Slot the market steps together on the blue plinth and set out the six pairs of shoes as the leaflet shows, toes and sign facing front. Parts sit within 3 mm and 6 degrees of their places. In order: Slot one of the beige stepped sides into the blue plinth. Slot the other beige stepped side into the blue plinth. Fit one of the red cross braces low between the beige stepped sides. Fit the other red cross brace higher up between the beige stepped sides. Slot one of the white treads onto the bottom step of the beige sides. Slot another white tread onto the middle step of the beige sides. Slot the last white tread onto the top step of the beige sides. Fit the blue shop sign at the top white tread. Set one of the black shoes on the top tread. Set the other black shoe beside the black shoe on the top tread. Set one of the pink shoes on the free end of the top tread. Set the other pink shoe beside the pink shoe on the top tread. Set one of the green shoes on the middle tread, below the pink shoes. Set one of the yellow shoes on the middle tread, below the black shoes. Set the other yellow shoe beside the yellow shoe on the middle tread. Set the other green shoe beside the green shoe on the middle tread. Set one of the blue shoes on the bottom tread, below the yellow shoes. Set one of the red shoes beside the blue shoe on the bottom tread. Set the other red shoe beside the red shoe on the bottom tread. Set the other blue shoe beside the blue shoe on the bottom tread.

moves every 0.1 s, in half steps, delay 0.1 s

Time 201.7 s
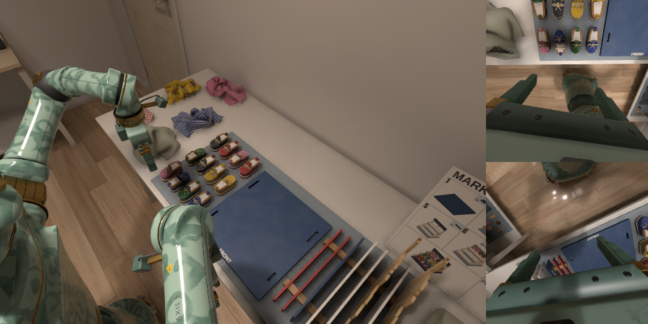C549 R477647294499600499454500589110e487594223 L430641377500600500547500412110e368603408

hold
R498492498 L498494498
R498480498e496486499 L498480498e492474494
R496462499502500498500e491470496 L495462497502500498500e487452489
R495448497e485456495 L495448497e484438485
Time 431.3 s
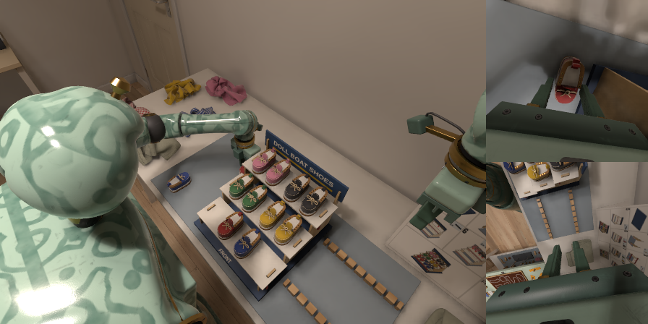C549 R573601303500600500575500566023e549564237 L500695407506600494566492425051e426640406

L500498498500500500494
hold
L498498500500500500494
hold
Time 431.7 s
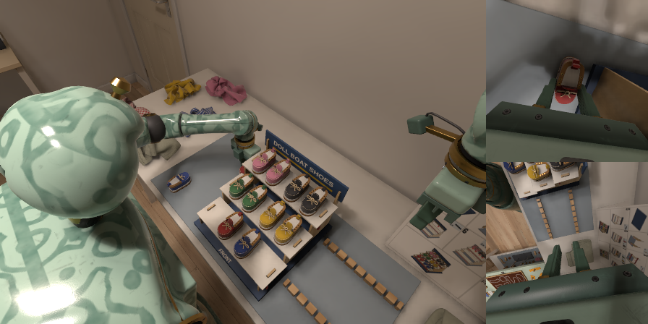C549 R573601303500600500575500566023e549564237 L501695407506600494566492425041e426640406

hold
hold
L498480500
L496460501
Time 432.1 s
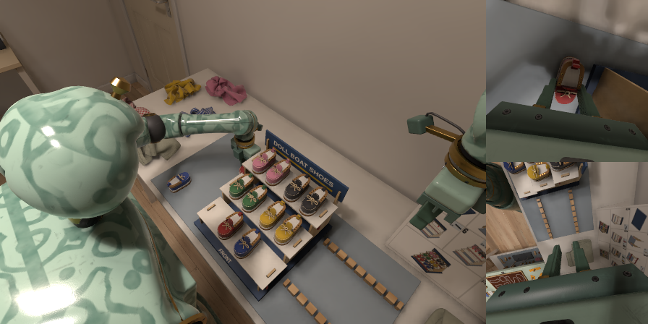C549 R573601303500600500575500566023e549564237 L500695407505600494566492425040e426640406

L497444503
L496438501
L496422499
L494408491
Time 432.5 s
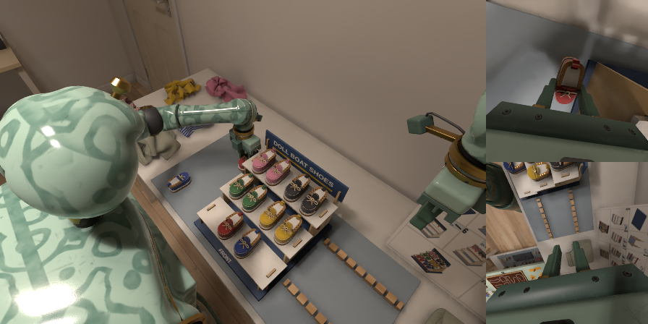C549 R573601303500600500575500566023e549564237 L500683407506600494566492426040e425634408

L488398476
L480396459
L471406437e493444514
L465424420e492452510
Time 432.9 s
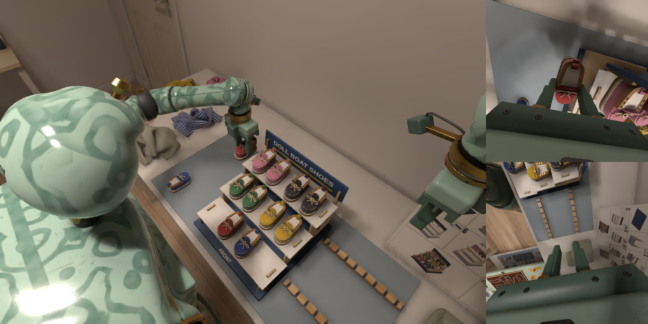C549 R573601303499600500575500566023e549564237 L497662401506600494566492426040e424622412

L460448405e492460508
L455468395e495468505
L454480389e501476504
L454488388e512480499
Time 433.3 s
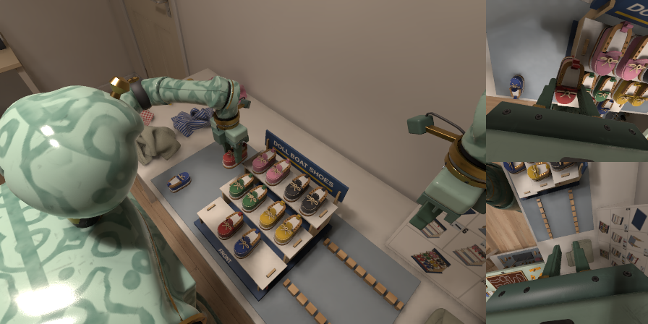C549 R573601303499600500575500566023e549564237 L489651381507600494566491426040e422614414

L451494386497500503500e523482495
L454500389
L460524407
L469546427
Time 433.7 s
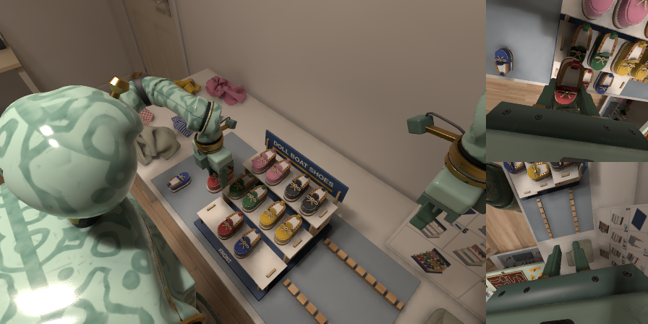C549 R573601303500600500575500566023e549564237 L480651358506600494566491426040e427609413

L482558459
L494560485e501558494
L499560496
L500560500500500498500
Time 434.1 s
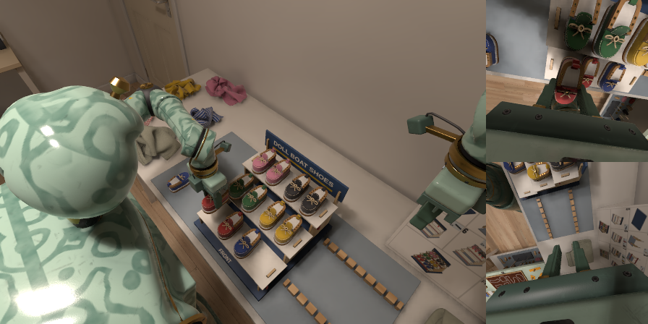C549 R573601303500600500575500566023e549564237 L477663351505600492566491426040e430617411

L500560500
L500558500
L500550500
L500538500
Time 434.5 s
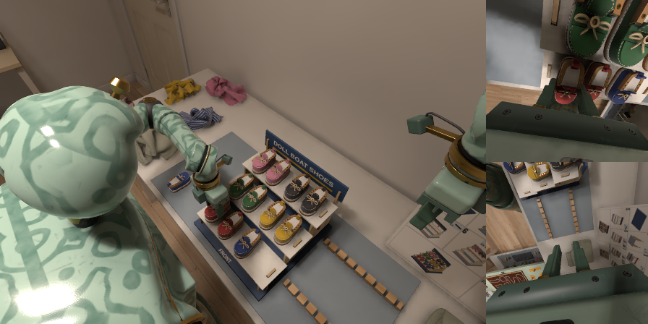C549 R573601303500600500575500566023e549564237 L477676351506600492566490426040e428628410

L500520498e492524494
hold
hold
hold
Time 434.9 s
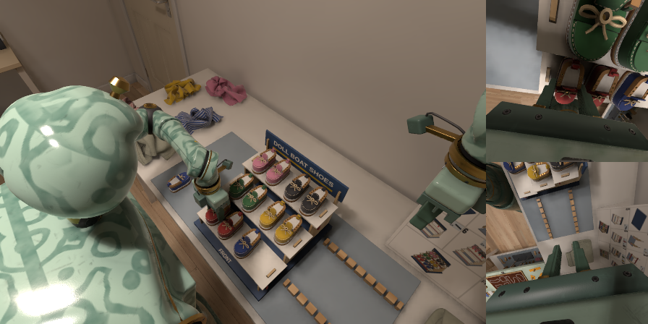C549 R573601303500600500575500566023e549564237 L477679351506600493566491426040e426633408

hold
L500502500500500500511
hold
hold
L498498498
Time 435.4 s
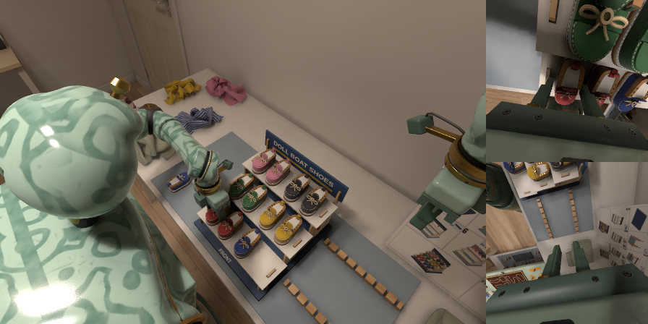C549 R573601303500600500575500566023e549564237 L477680351506600493566491426051e426633408

hold
hold
hold
Le503484505
Le509456512
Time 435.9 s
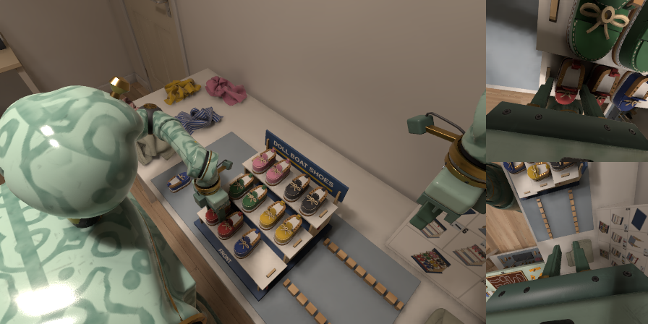C549 R573601303500600500575500566023e549564237 L476680351506600493566491426051e426633408

Le514436515
Le515428513
Le517426511
Le518424506
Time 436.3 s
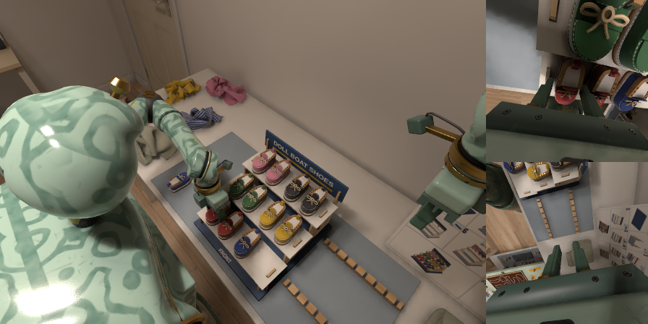C549 R573601303500600500575500566023e549564237 L476680351506600493566491426051e429621411

Le520426499
L500498502e519422496
Le519436492
hold
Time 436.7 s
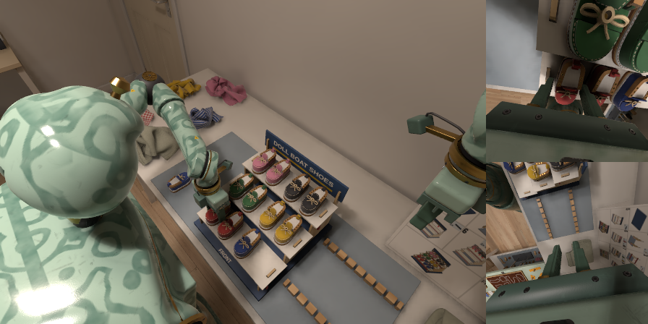C549 R573601303500600500575500566023e549564237 L477680351506600492566490425051e433605411

hold
hold
L496476501
L493454506
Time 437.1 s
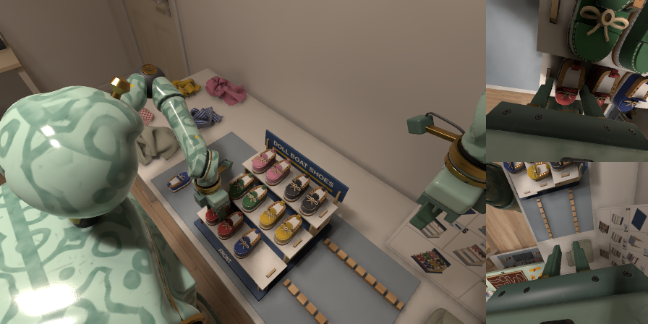C549 R573601303500600500575500566023e549564237 L477680351506600492566490425051e434601411

L478444521500498502500
L462450540499498506500
L441476565498498511500
L425506583497498513500
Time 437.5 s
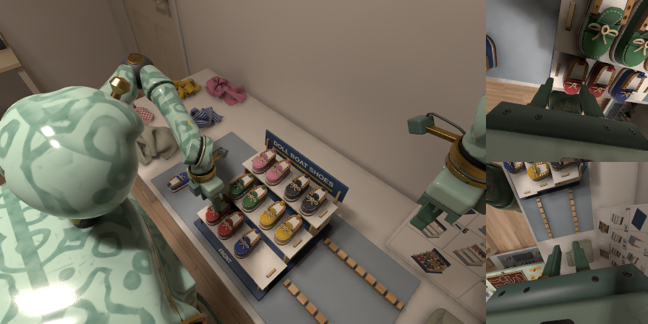C549 R573601303499600500575500566023e549564237 L473670355504600492567491426051e426594413

L416522591495496515500
L413526594497496515500
L415526595506496507500
L420526596514498497500
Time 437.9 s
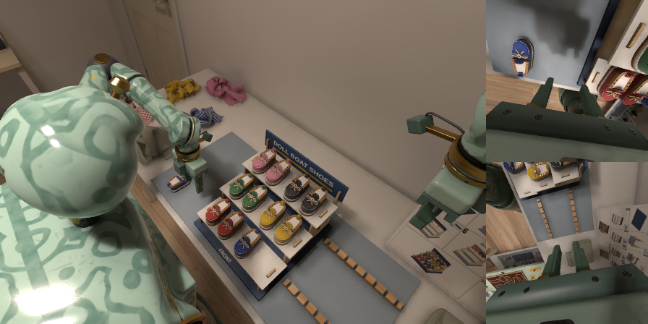C549 R573601303499600500575500566023e549564237 L456672374495599489569496428051e400597416

L430530588515498493500
L443534573513498493500
L465538543510498498500
L486536518
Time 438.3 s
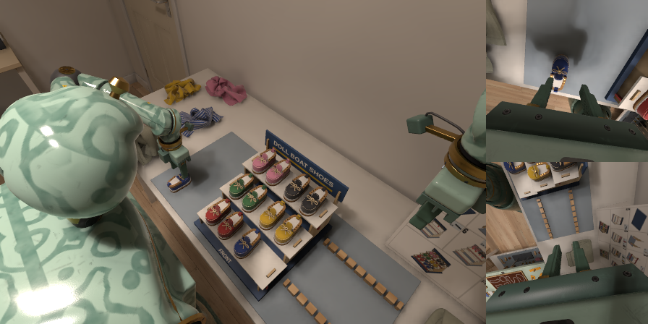C549 R573601303500600500575500566023e549564237 L443678390499600497570498428051e375604411

L497524503
L500508500
hold
hold
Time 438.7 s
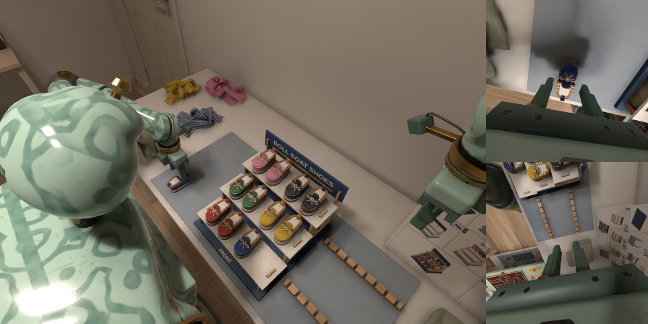C549 R573601303500600500575500566023e549564237 L440684394499600500570501429051e374606411

hold
L500512500
L500526500
L500536500
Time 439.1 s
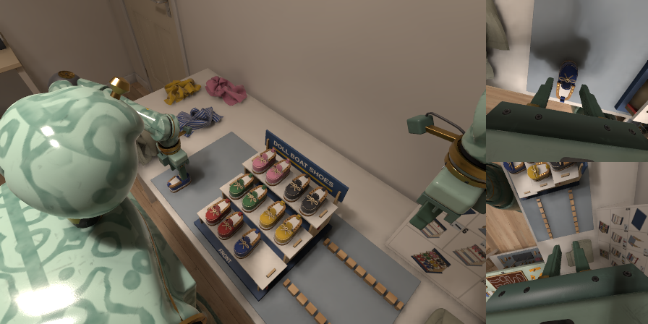C549 R573601303500600500575500566023e549564237 L440686394499600500570501429051e374606411

L500536500
L500532498
L498524498
L498512500
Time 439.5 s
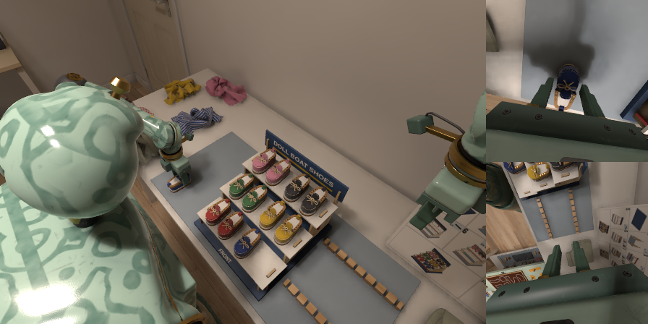C549 R573601303500600500575500566023e549564237 L440693394499600500570501429051e377608412

L500504500
hold
L500498498500500500494
hold
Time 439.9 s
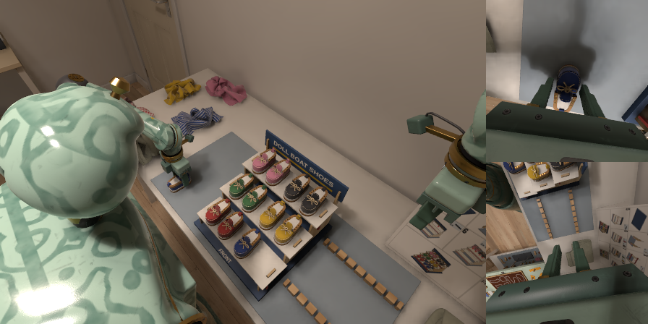C549 R573601303500600500575500566023e549564237 L440694394499600500570501429051e377609412

L500498500500500500494
L500500500
L500500500500500500494
hold
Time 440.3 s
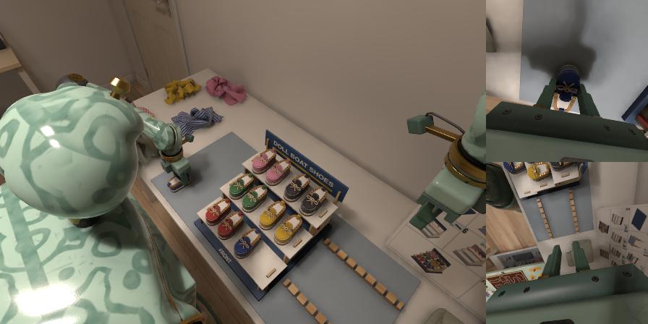C549 R573601303500600500575500566023e549564237 L440694394499600500570501429040e377609412

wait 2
L500478498
L500452498500502500500
L504424491498510500500
L514404478497522503500
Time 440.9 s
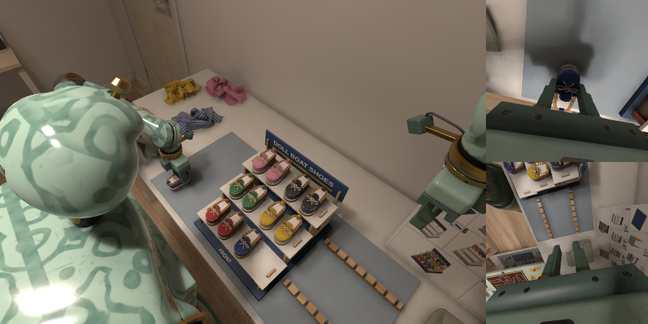C549 R573601303500600500575500566023e549564237 L440689394499600500570501428039e375607412

L530404460493542506500e540456513
L544418443489562507500
L554444430488578509500
L560466423490586509500
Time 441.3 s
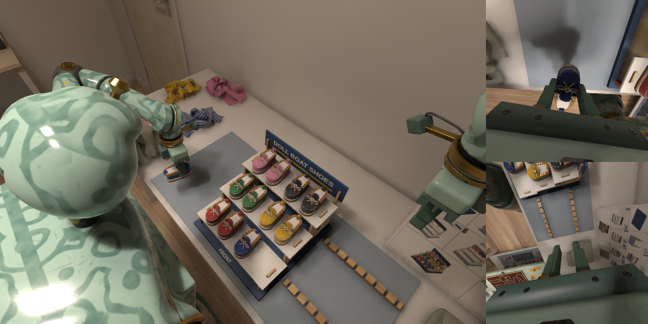C549 R573601303500600500575500566023e549564237 L446670386496600496547498412039e382599413

L562480422491586504500
L565484424493588497500
L565486424495588495500
L566486421495588495500
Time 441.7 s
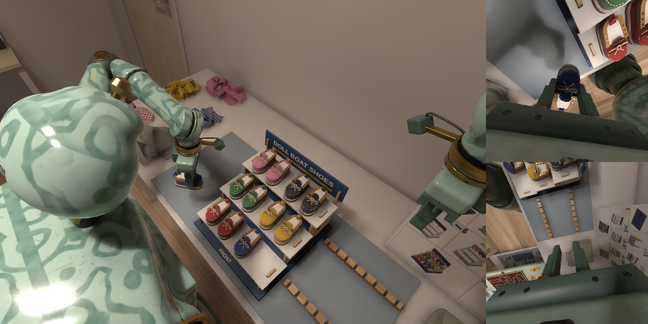C549 R573601303500600500575500566023e549564238 L459665371490599495486493401039e408594416

L566486421495590495500
L567486423497590495500
L567486423497588495500
L568486421495588495500
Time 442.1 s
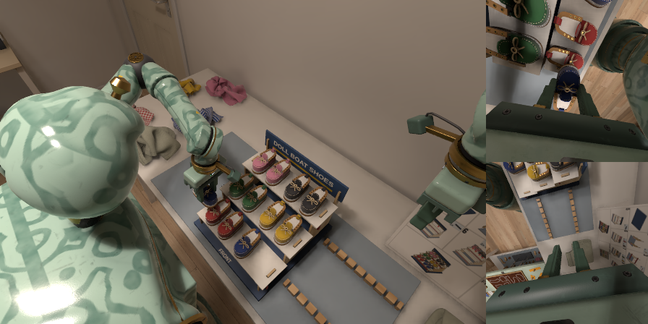C549 R573601303500600500575500566023e549564238 L473662355490600498429492430039e433594410

L568486423495588495500
L567486423494588493500
L568484421494590493500
L568486421497588495500e575532434
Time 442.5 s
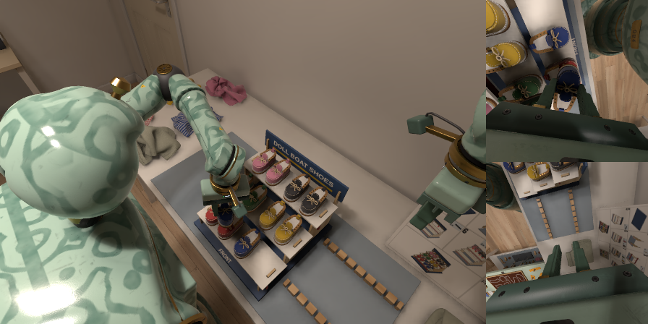C549 R573601303500600500575500566023e549564238 L487659338493600500401493488039e453597399

L566486421497586495500e568536431
L565486424495586495500
L558490431495576495500
L549500444497562495500
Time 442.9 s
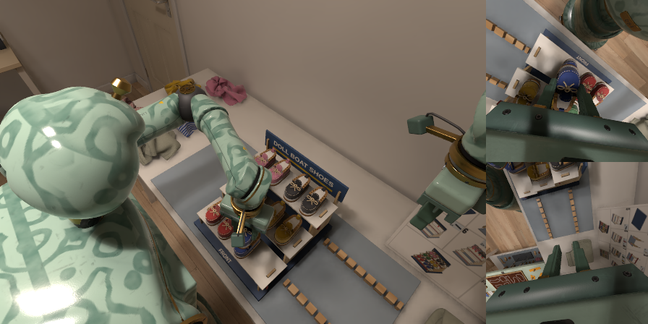C549 R573601303500600500575500566023e549564238 L501656322496600500413497550039e467603385

L529524467499538494500
L513548487499518496500
L503562497
L502562500e493558495
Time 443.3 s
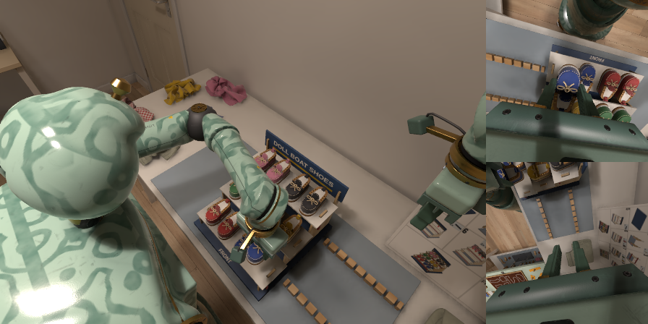C549 R573601303500600500575500566023e549564238 L508660314499600499433500574039e472611377

L500562500
L500560498
L500550500
L500538500
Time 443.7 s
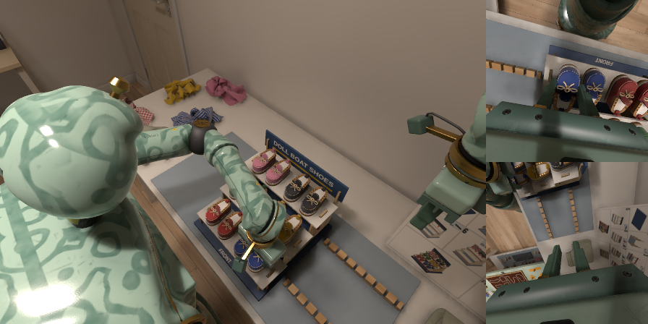C549 R573601303500600500575500566023e549564237 L508674314499600499433500574039e471623375

L498522500
hold
hold
hold
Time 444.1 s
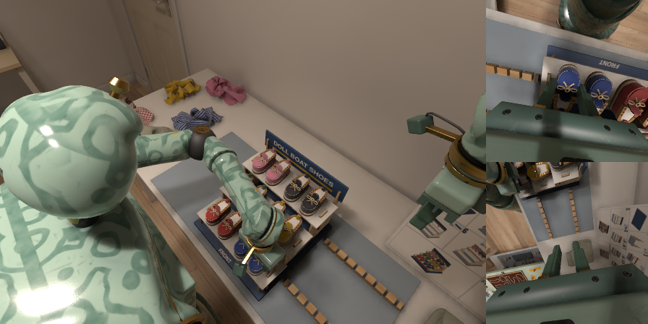C549 R573601303500600500575500566023e549564237 L508679314500600499433501574039e470627375

hold
L498502500500500500511
hold
hold
hold
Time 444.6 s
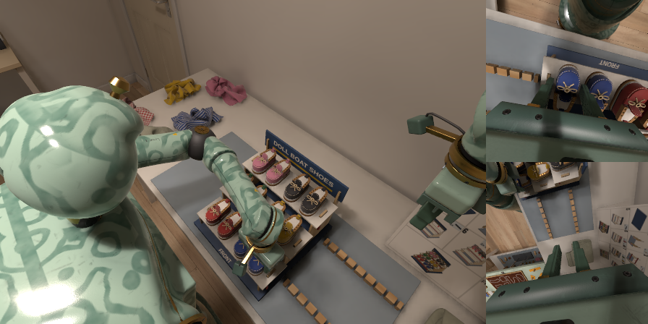C549 R573601303500600500575500566023e549564237 L508679314500600499433501574050e469627375

hold
hold
R498500500500500500540 L500478498
R498500500500500500540 L498454502
R500498498500500500540 L489436517
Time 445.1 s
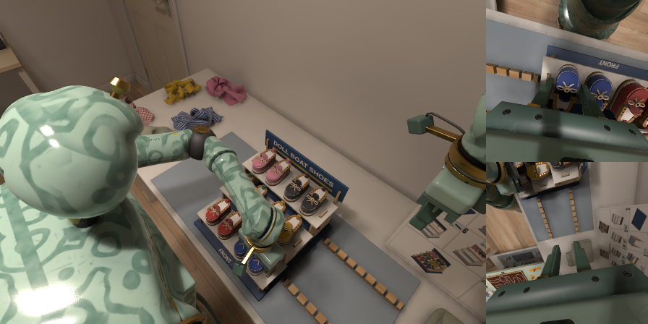C549 R573601303500600500575500566040e549564237 L508678314500600499433501574050e470626375

R500498498500500500540 L477432536
R498498500500500500539 L462448566e465464563
L447466592500500502540e443482581
L440478606500500502540
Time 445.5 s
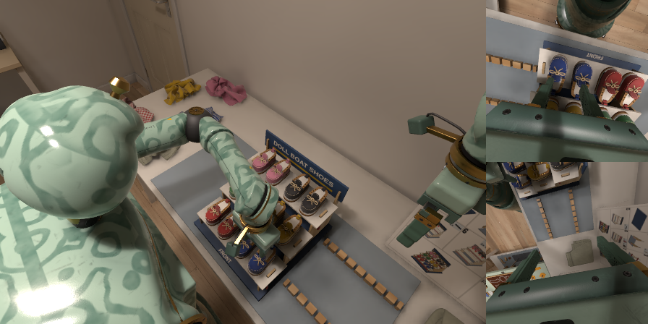C549 R573601303499600500575500566110e549564237 L504665322500600499433501574050e467616384

L438478607500500502540
L438480605500500502530
L438480607
L439480608e391496562
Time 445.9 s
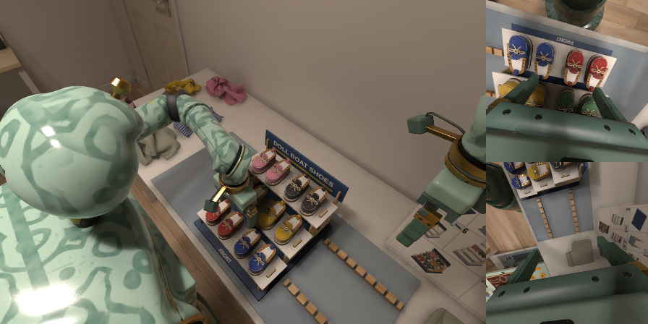C549 R573601303499600500575500566110e549564238 L492661344500600499433501574110e449613402

L439478608
L440480606
L440480606
L438480607
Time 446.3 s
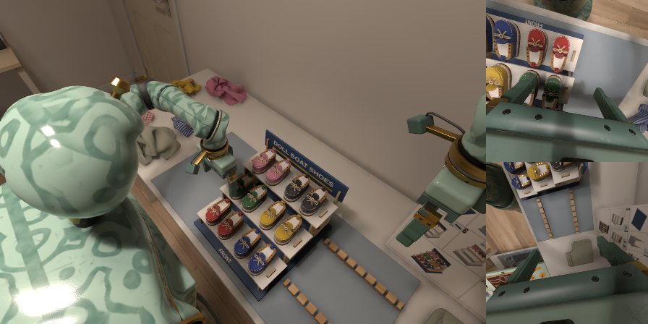C549 R573601303499600500575500566110e549564238 L479656367500600499433501574110e425612414

L438480607502500500500
L443482599
L449484590
L457488573
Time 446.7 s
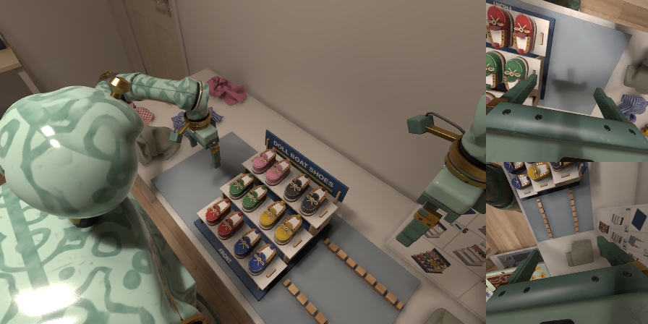C549 R573601303499600500575501566110e549564238 L467652389501600500433501574110e402610417

L468494557
L478504540
L485512526
L491510514
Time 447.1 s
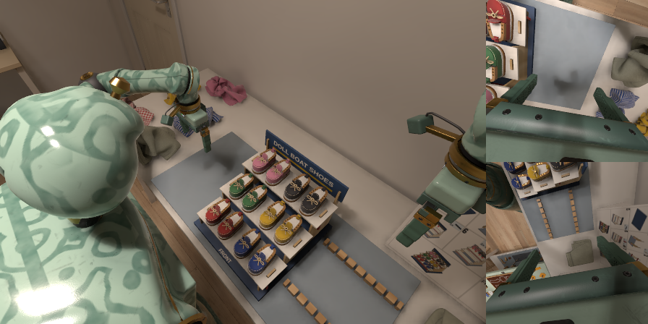C549 R573601303499600500575500566110e549564238 L460651402500600500433500574110e391610416

hold
hold
hold
hold
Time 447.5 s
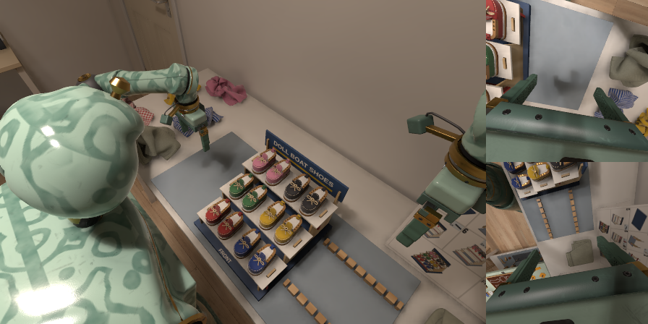C549 R573601303499600500575500566110e549564238 L459652404500600500433500574110e389611415

hold
hold
hold
hold
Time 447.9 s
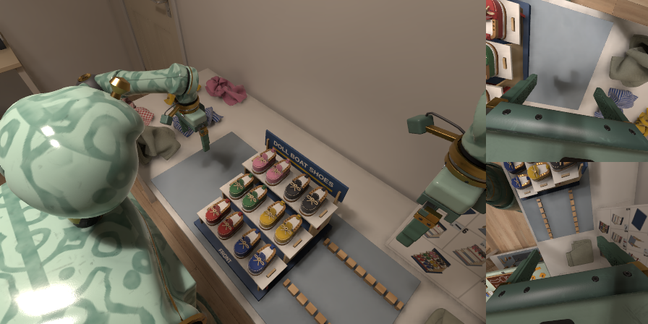C549 R573601303499600500575501566110e549564238 L459652404500600500433500574110e389611415

hold
hold
hold
hold
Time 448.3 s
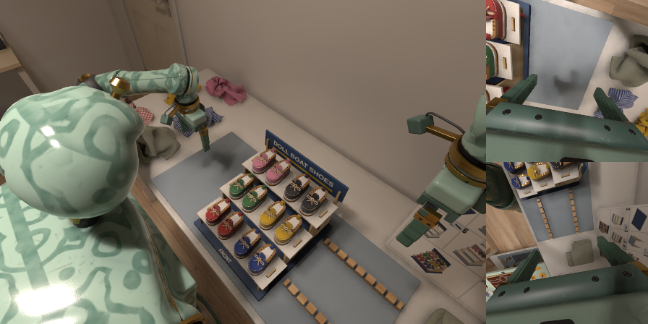C549 R573601303499600500575501566110e549564238 L459652404500600500433500574110e389611415

done
